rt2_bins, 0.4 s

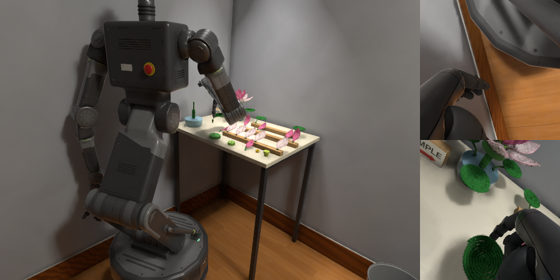R 466 -150 851, -2 2 -100, 87 -49 -2, 48, tips 15 3 124, 15 87 125, 7 45 63, -10 42 56, -22 42 51. L -154 289 415, -67 10 -73, -74 -3 67, 96, tips 15 12 123, 21 -106 124, 4 -106 125, -13 -107 122, -28 -104 102. Base. Camera -920 -612 1256, 87 33 -36, 36 -93 3

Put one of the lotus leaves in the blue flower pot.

0 128 130 128 127 128 128 169 128 128 128 128 128 128 128 128 128 128 128 128 128 128 128 128 129 127 127 128 128 0 128 128 128 128 128 128 128 128 128 128 128 128 128 128 128 130 118 136
